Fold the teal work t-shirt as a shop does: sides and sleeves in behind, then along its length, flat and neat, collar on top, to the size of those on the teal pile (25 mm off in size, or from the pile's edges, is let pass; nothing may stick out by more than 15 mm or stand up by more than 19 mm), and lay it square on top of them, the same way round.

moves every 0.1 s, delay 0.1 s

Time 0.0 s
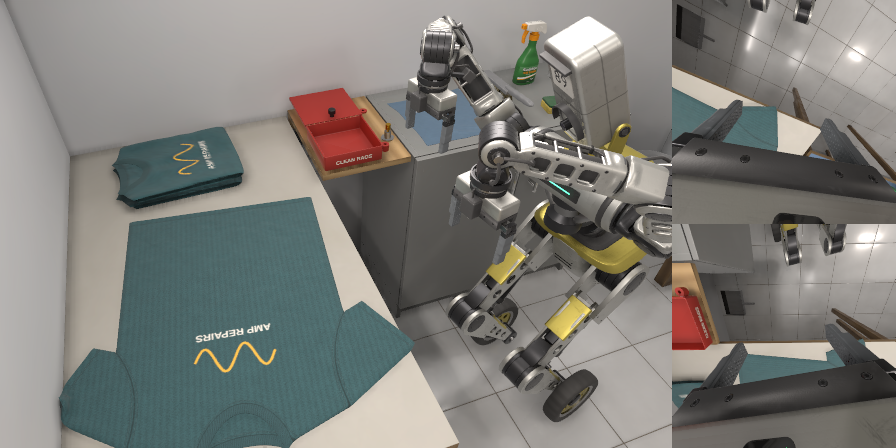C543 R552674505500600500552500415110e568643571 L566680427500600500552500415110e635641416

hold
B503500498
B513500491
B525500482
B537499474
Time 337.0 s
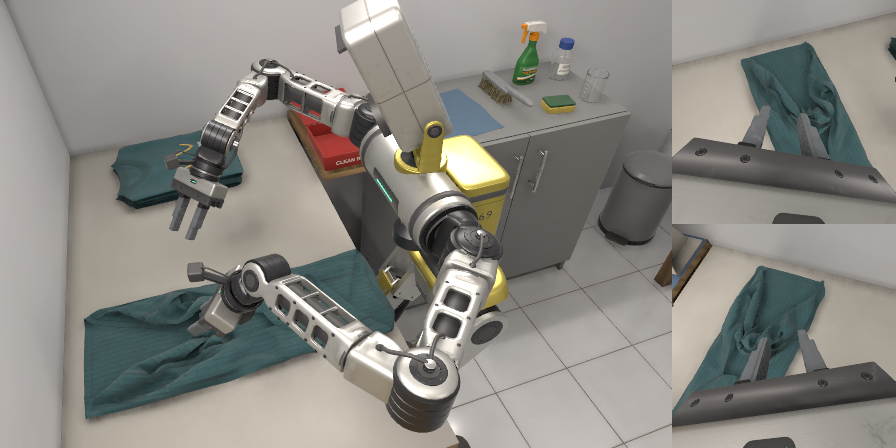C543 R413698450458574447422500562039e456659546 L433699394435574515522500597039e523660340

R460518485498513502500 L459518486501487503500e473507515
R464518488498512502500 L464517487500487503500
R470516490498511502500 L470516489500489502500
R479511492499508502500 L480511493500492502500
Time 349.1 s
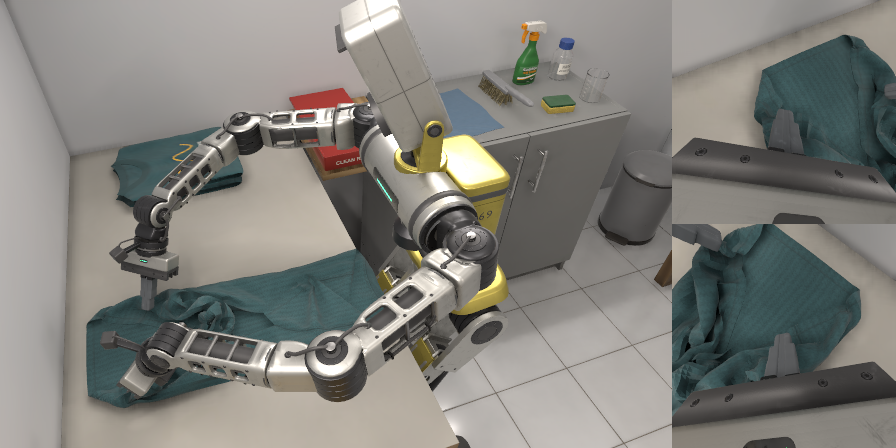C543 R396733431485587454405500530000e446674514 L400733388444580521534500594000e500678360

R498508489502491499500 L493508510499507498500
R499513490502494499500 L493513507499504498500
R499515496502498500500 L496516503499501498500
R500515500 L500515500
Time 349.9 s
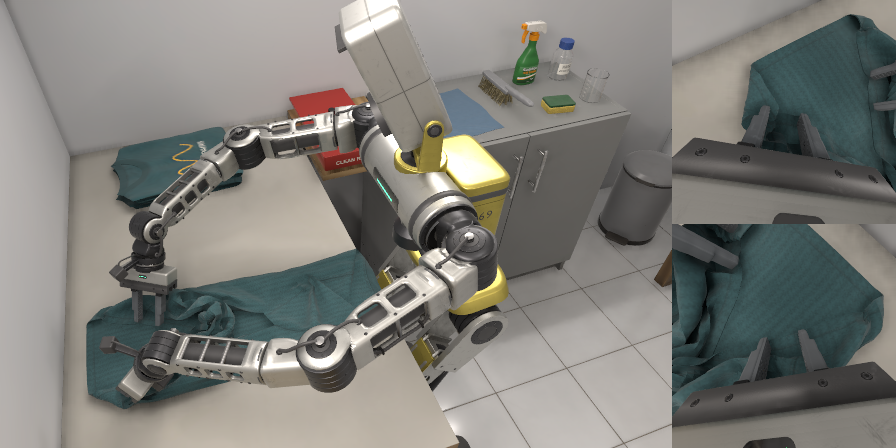C543 R396742428490589455402500522040e447680507 L398742391448582523540500591040e496683366

hold
hold
R500501500501500500490 L501502499500500500490
R500501500500500500490 L501502499500500500490
R500500500500500500500
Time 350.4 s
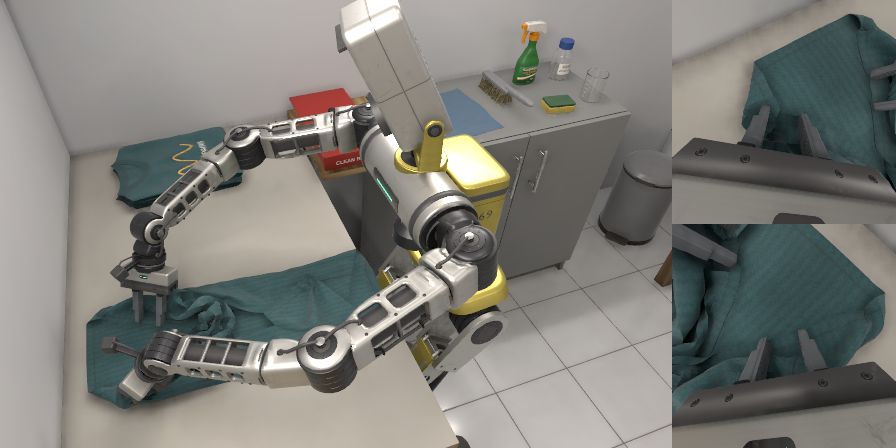C543 R396742428490589456402500522030e447680507 L398742390447582523540501591030e497683365

L500502501
hold
hold
R500501499500500500492 L501502501500500499492
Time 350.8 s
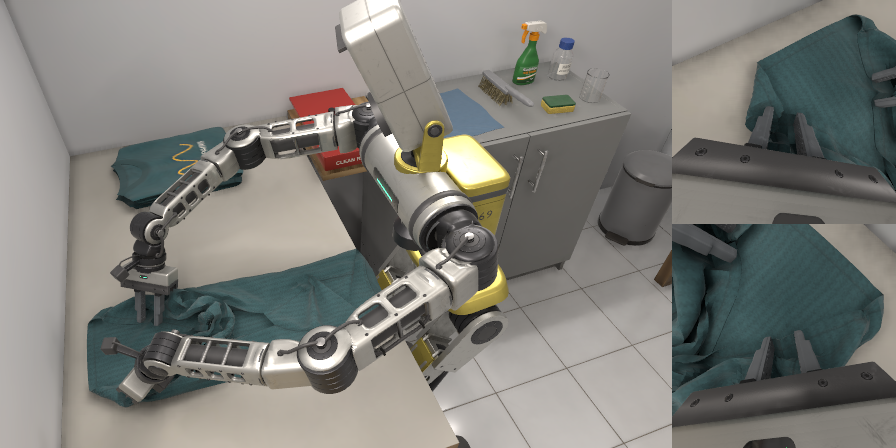C543 R396742429490589456402500522030e447680507 L398742390447582523540501591030e497683366

hold
hold
hold
R500500500500500500492 L500502501501500499492
hold
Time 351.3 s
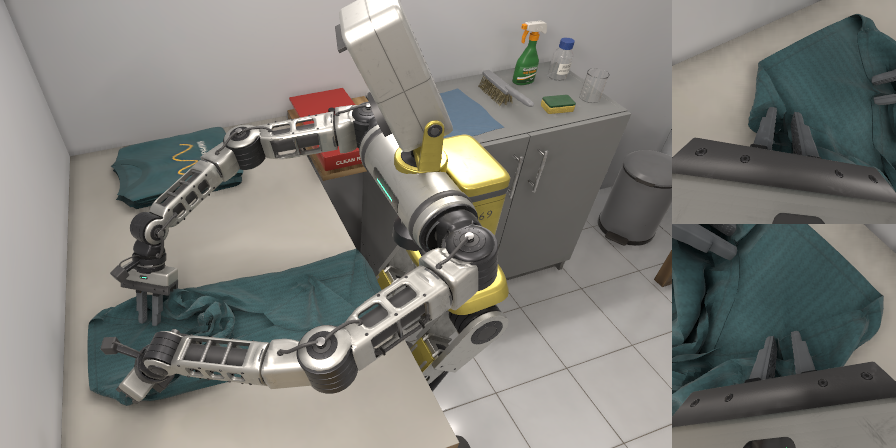C543 R396742428490589456402500522014e447680507 L398742390447582523540501591014e496683366

hold
R499501500
R499501500500500500494 L501502501500500500494
hold
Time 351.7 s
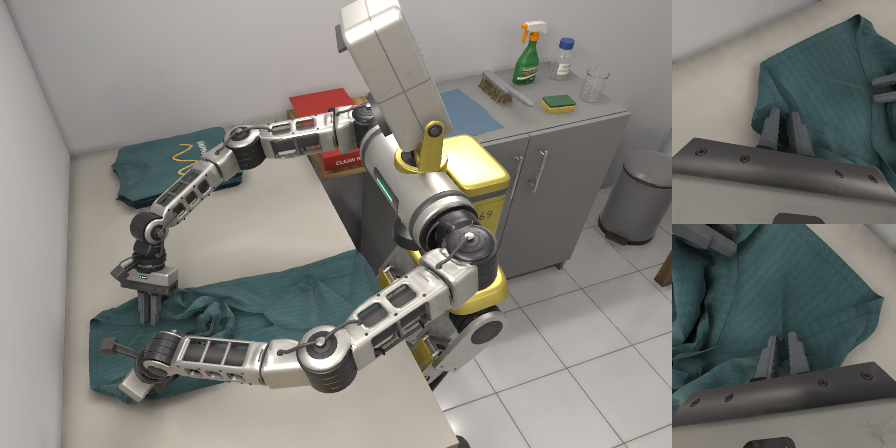C543 R396742428490589456402500522007e447680507 L398742391447582523540500592007e497683366

R500500500500500500503
L500502500
R499501500500500500495 L500502500500500499495
R500501500500500500495
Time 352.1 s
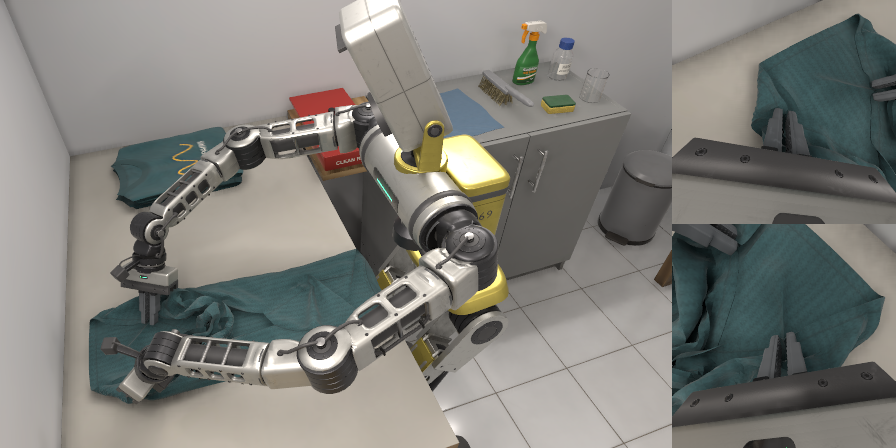C543 R396742428490589456402500522003e447680507 L398742391447582523540500592002e496683366

hold
hold
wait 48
R499497501 L501499500
R500492502 L503493499
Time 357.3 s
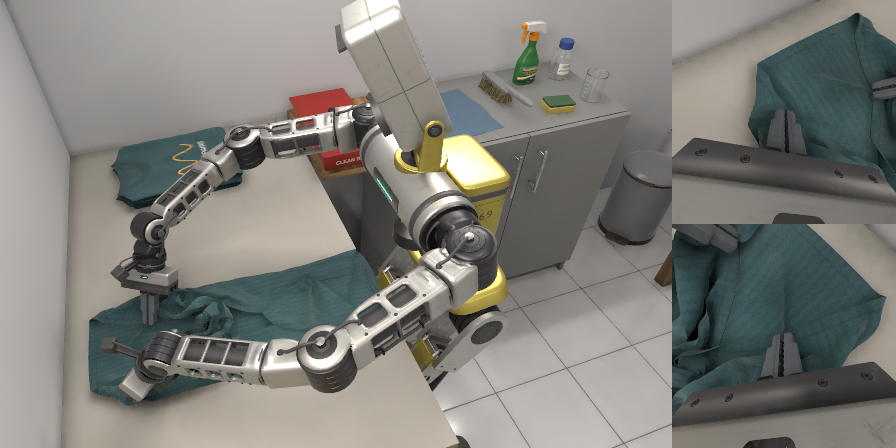C543 R396742429490589456402500522003e447679507 L398742391447582523540500592002e497683366

R500486504499503500500 L504486498501498501500
R501481506497507501500 L505481498501495503500e508486485
R501484505497507501500 L505485498501495503500e509487486
R501493503 L503492499
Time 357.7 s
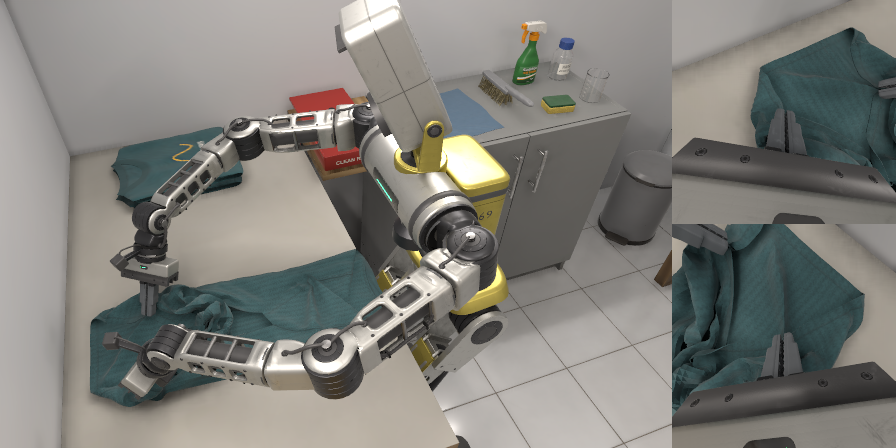C543 R396735431486588454404500529003e446676513 L400735390444580521535501594002e500678360

hold
R500500500
hold
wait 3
L497505505
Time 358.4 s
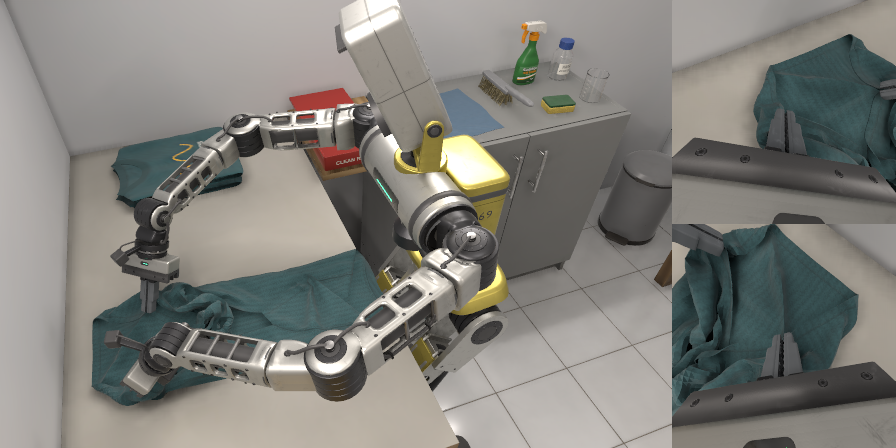C543 R396735431485587454404500530003e446676514 L400735390444580521535500594002e500678360

L494510510
L492512512
L493512511
L495511508
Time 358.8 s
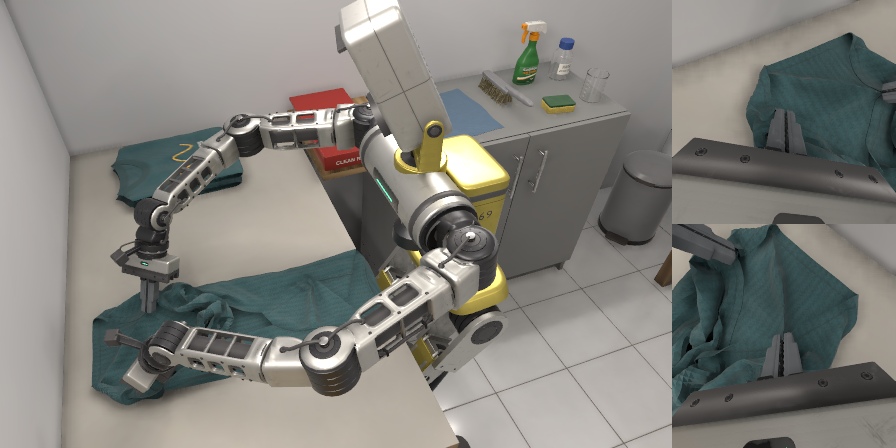C543 R396735431485587454404500530003e446676514 L398739394444580521535500594002e497681365

L497509504
L499506502
L500504501
L500504500
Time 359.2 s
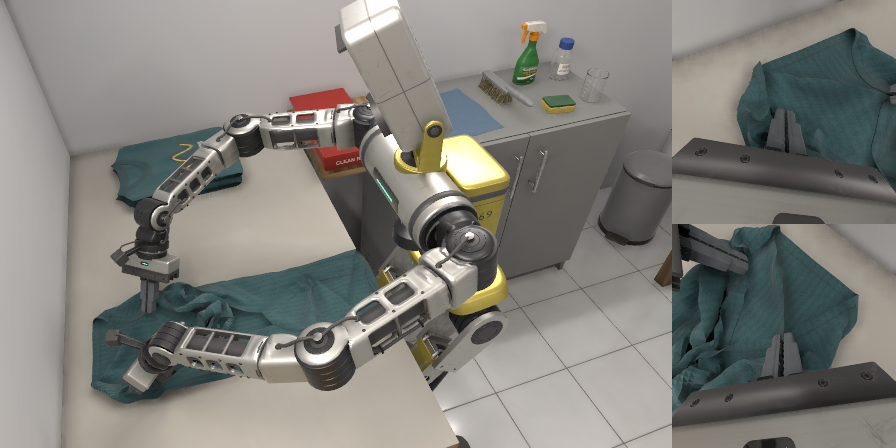C543 R396735431485587454404500530003e446676514 L396742395443580521535500594002e496682367

hold
hold
R499499501
R499497503
R499494506
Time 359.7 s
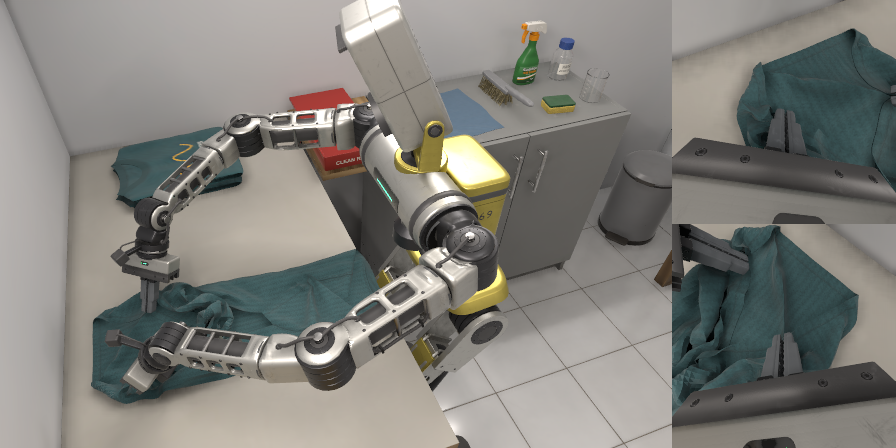C543 R396734431485587454404500529003e446675514 L396742395443580521535500594002e496682367

R499493508
R499492509
R499491509
R498491510
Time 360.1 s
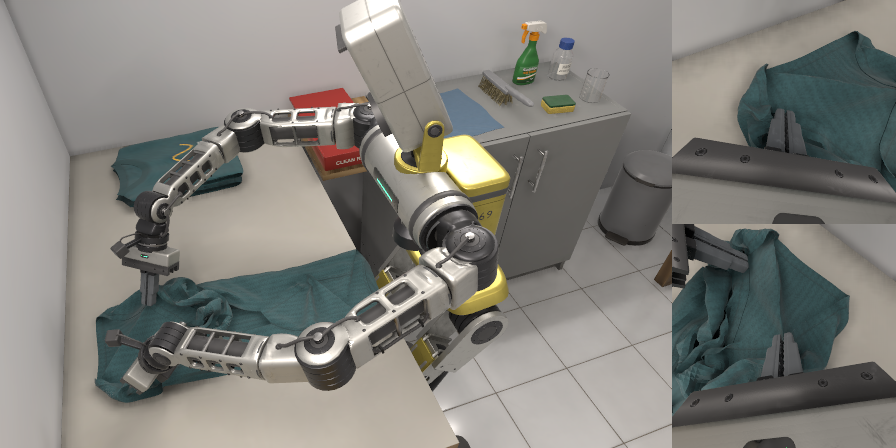C543 R396731435485587454404500530003e447673518 L396742395443580521535500594002e496682367

R499491510
R499491511
R499492510
R498492510
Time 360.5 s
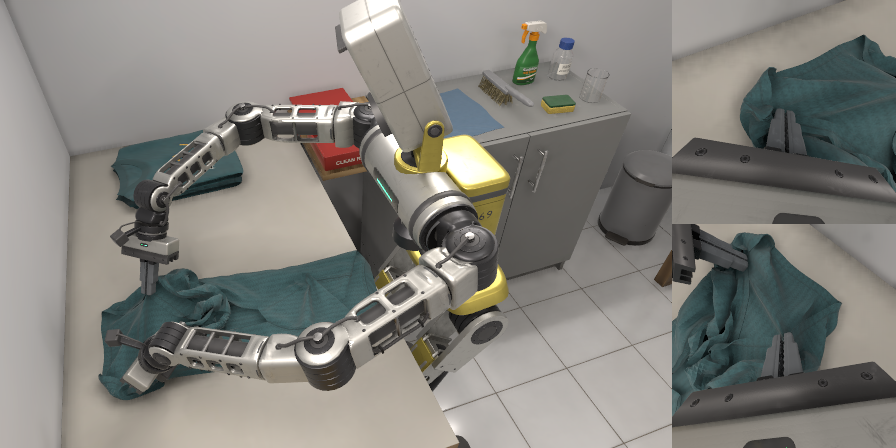C543 R396727439485587454404500529003e447672522 L396742396443579521535500594002e496682367

R498492510
R499493508
R499496506
R499498504
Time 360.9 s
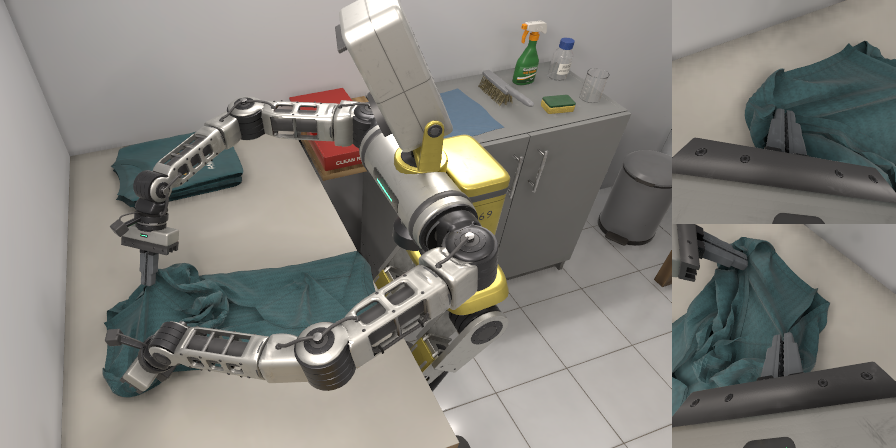C543 R396724442486587453404500529003e447671525 L396742396443579522535500594002e496682367

hold
hold
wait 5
R499502500 L501502497
R499504498
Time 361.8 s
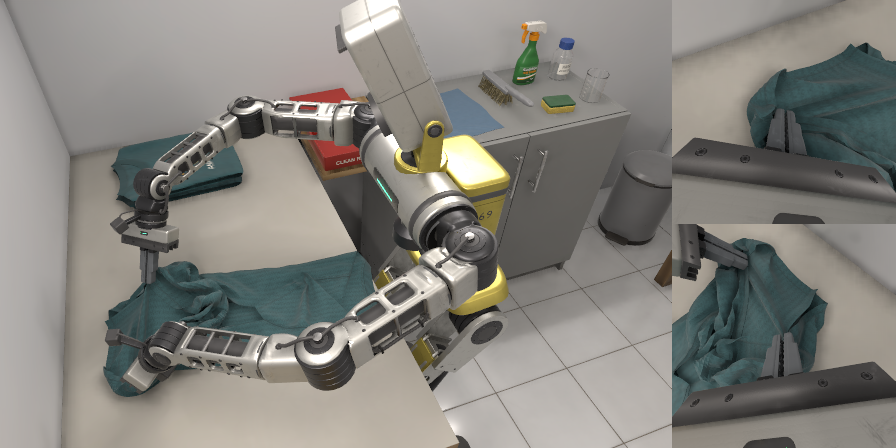C543 R396724442486587453404500529003e447671525 L396742396443579522535500594002e496682367

R499508494 L502502495
R500511491 L503502493
R501513489 L503502490
R500512489 L504502489
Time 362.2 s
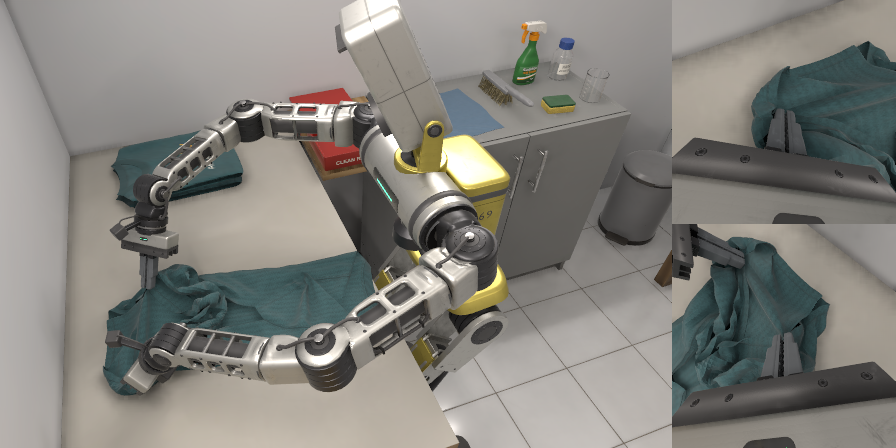C543 R396728440486587454404500530003e447673521 L397742394443580521535500594002e497682365

R500513489 L504502489
R500513489 L504502490
R500513489 L503502492
R500513489 L502502493
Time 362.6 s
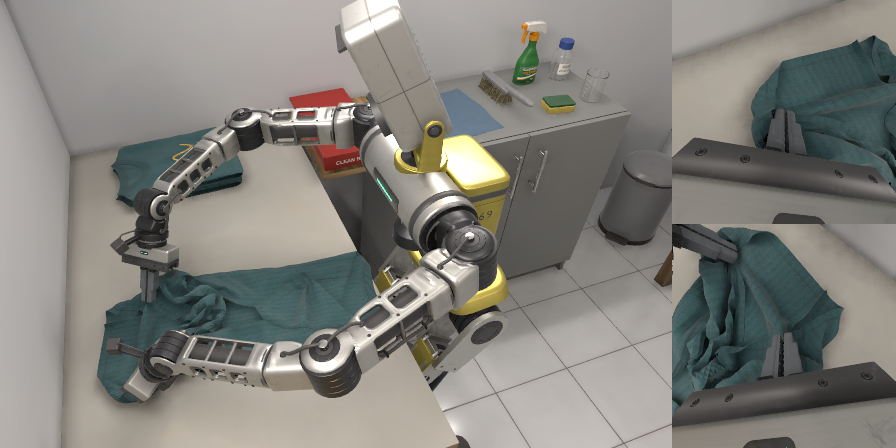C543 R396733435486588454404500530003e447675516 L398742390443580521535500594002e498682363

R500514490500501500500 L502502495
R500513491
R500509493
R500506495
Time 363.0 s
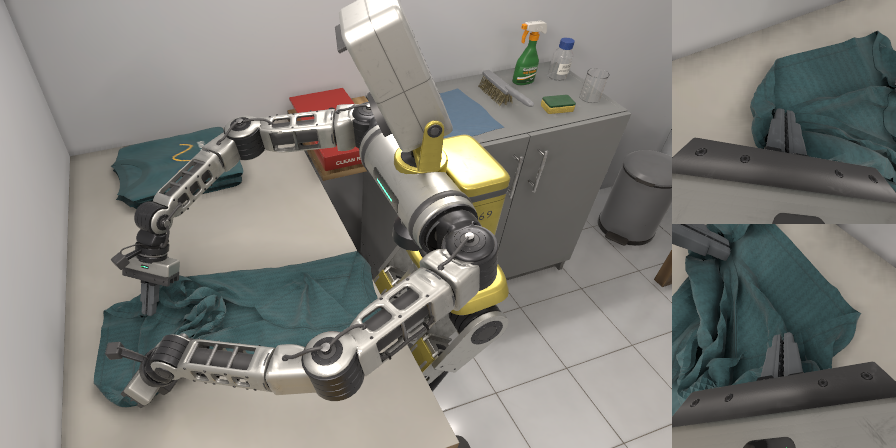C543 R396739430485588454405500530003e447678512 L399742389443580521535500594002e499682362

hold
hold
hold
R499500500500500500530
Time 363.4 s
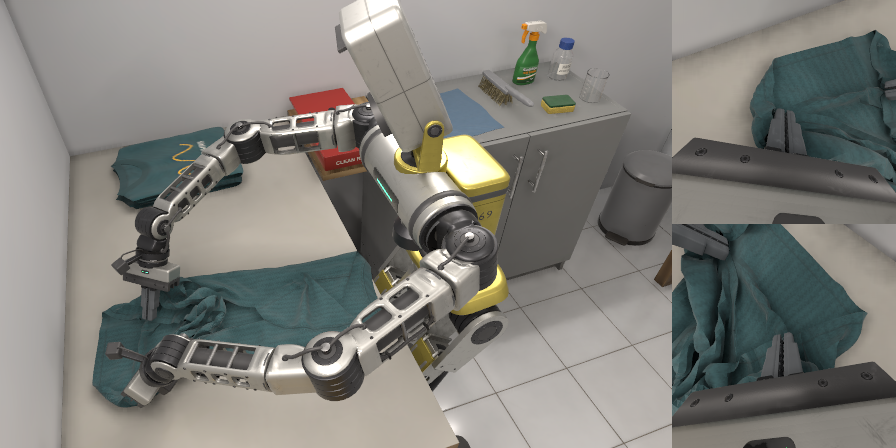C543 R396740430485588454405500530003e447679511 L399742389443580521535500594002e499682362

hold
hold
hold
R501498500500500500506
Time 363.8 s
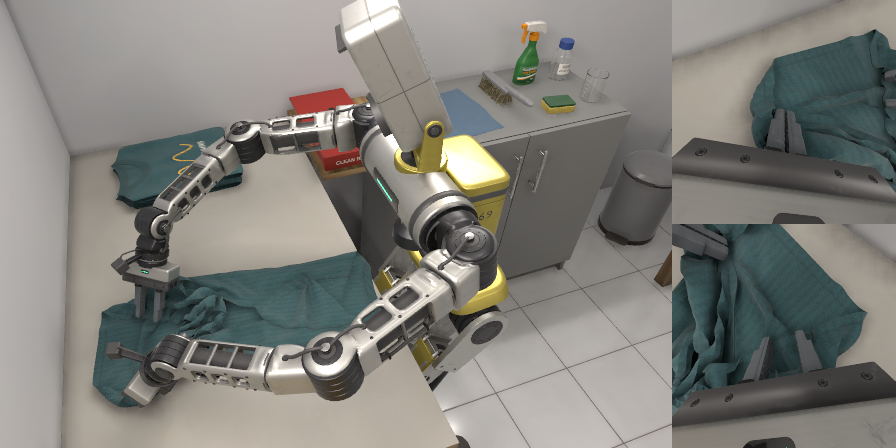C543 R396740430485588454405500530033e447679511 L399742389443580521535500594002e499682362

R501492501
R500486502
R500483503
R501486503
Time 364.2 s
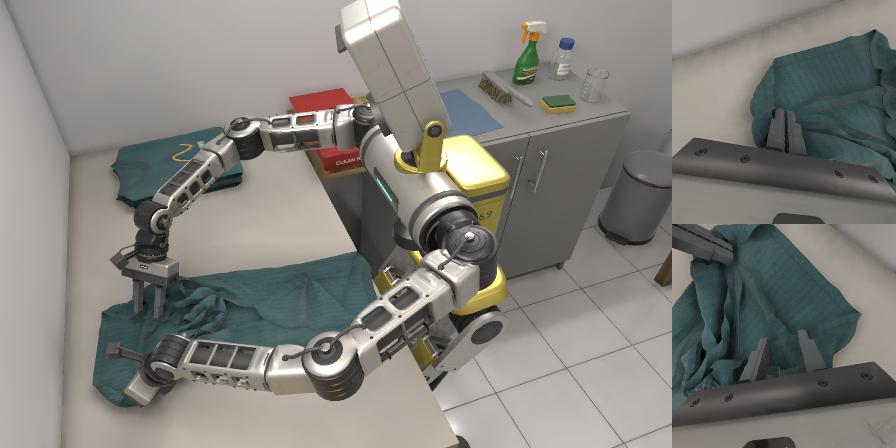C543 R396735430485587454405500530039e446676513 L399742389443580521535500594002e499682362

R500492501
hold
R500501500
hold
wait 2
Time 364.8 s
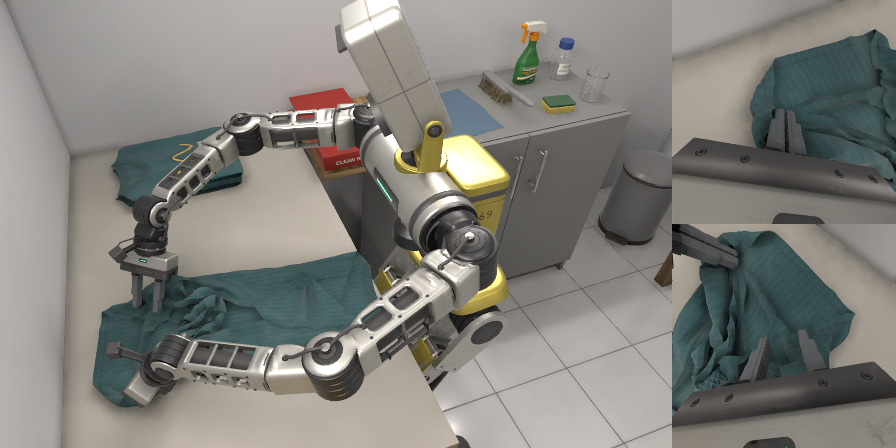C543 R396733431485587454405500530039e446675514 L399742389443580521535500594002e499682362

R487500500499498500494
R476501500498497500492
R477507500
R482512501
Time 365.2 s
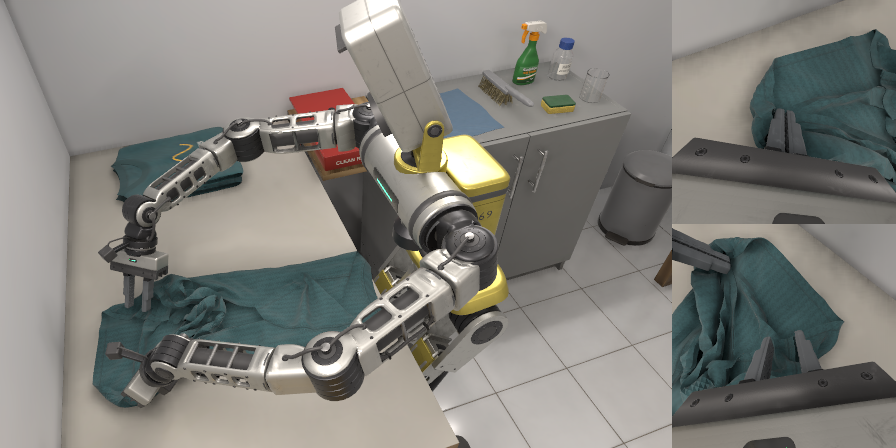C543 R389734431487587452404500528031e447677508 L399742389443580521535500594002e499682362

R490516502
R497516502
R499512502
R500508501500500501489
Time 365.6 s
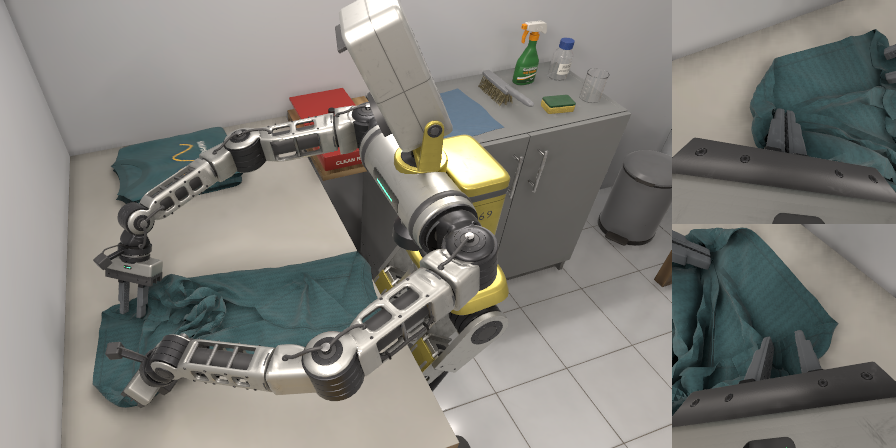C543 R386740432486587452404500528031e447681505 L399742389443580521535500594002e499682362

R502504500
R503502500500500500490
R504501499
R505500498500500500495
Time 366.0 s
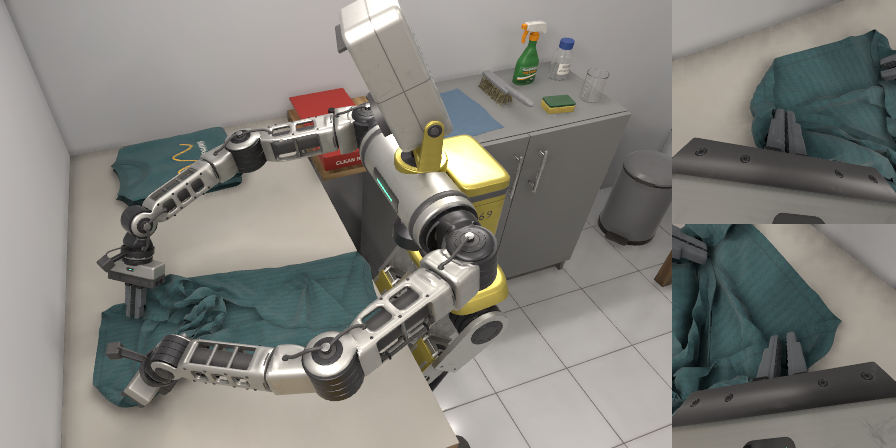C543 R387741432486586452404500528010e447681506 L399742389443580521535500594002e499682362

R505500498500500500495
R505500499
R504500499
R502499499 L500501498
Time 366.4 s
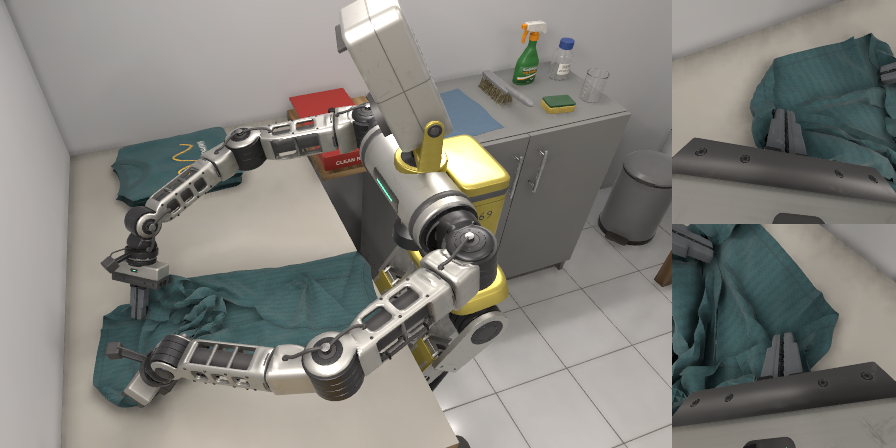C543 R389741431486586452404500528003e447681508 L399742389443580521535500594002e499682362

R501495501 L500496498
R502489503 L501489498500499500500
R503483506500503500500 L503482496500496500500
R503482508500507500500e498484516 L504480494500493500500
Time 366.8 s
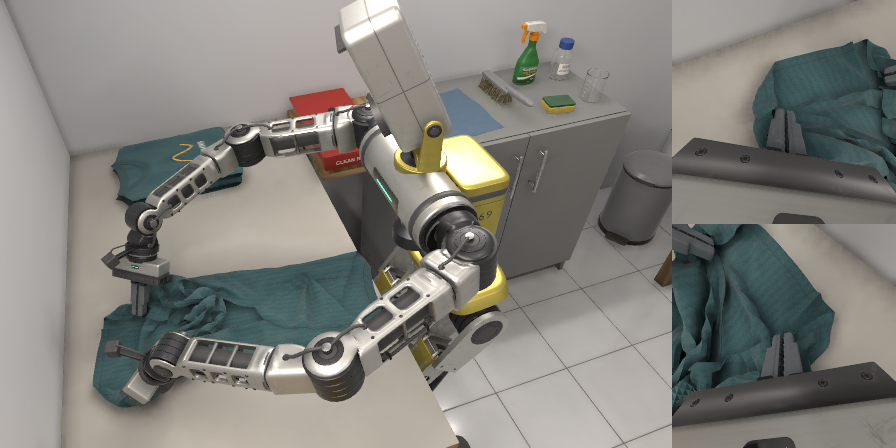C543 R390737432485586452404500529003e447678512 L399738387443580519533500595002e500680360

R501489506 L503487496500495500500
R500496502500502499500 L501496498
hold
R500500499500500500500
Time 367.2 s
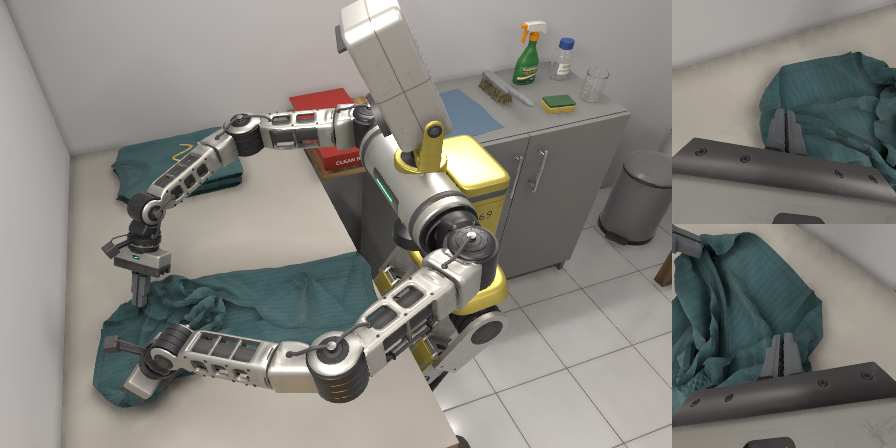C543 R391734434483587453406500534003e446675514 L400734386442580517528500596002e501677359

hold
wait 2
R500499501500501500500 L500499500500499500500
R499497502499503500500 L500497499500498500500
R497495503498506501500 L501495497500496501500
